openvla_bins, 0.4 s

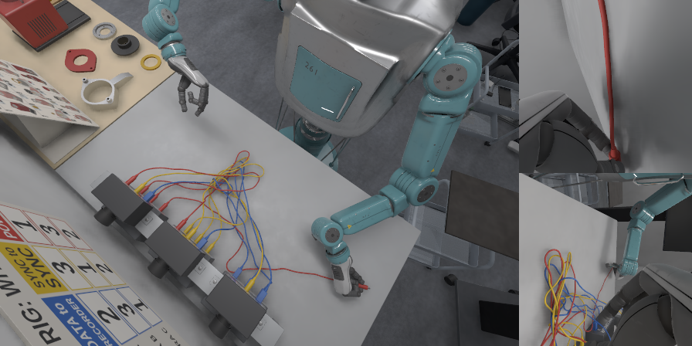R -198 -184 716, -25 87 42, 95 30 -8, 13, tips 15 27 124, 15 67 125, 6 43 74. L 299 337 734, 79 42 45, 27 -89 36, 0, tips 15 -35 124, 16 -57 126, 7 -45 63. Base. Camera 809, 4 -37 -93

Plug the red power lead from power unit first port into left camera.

128 128 128 128 128 128 34 128 128 128 128 128 128 128 128 128 129 121 109 128 128 128 0 127 136 132 127 120 133 128 128 128 128 128 128
